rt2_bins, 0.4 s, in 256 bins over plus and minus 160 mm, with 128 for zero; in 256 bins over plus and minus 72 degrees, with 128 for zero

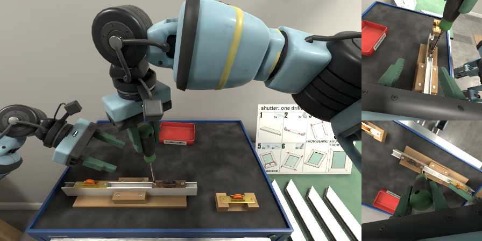R 372 74 227, 0 0 -100, -65 76 0, 33. L 404 174 141, 1 -83 -56, -100 0 -2, 70. Base. Head 0 38. Camera 119 0 481, 79 0 -61, 0 -100 0

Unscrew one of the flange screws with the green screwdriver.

0 128 128 137 128 128 109 252 128 128 128 128 128 128 93 128 128 128 128 128
